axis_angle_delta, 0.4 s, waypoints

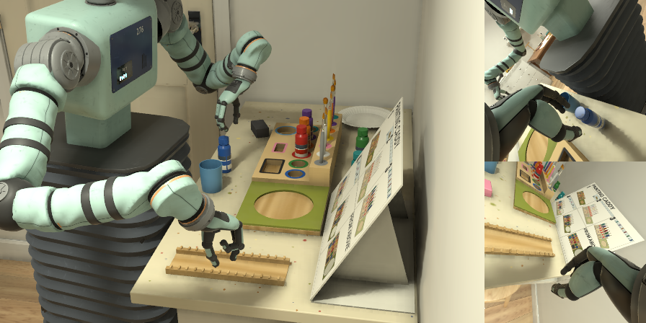R 453 -360 122, 0 0 -100, 63 77 0, 12, tips 13 22 104, 13 56 106, 5 36 62. L 244 192 135, 0 0 -100, 29 96 1, 38, tips 13 -14 105, 18 -65 106, 3 -65 105. Base. Camera 843 -1239 780, -33 84 -44, 94 35 -3

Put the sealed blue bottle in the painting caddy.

right position: 0.0 0.0 0.0; rotation: 0.99 0.15 -0.03 0.1; gripper: 1.1; thumb: 0.0 0.0 0.0; index: 0.0 0.0 0.0; middle: 0.0 0.0 0.0
left position: -1.5 -1.3 -1.1; rotation: -0.10 0.01 -0.99 4.5; gripper: 3.8; thumb: 0.0 0.0 0.0; index: 0.0 0.0 0.0; middle: 0.0 0.0 0.0
base: 0.0 0.0 0.0
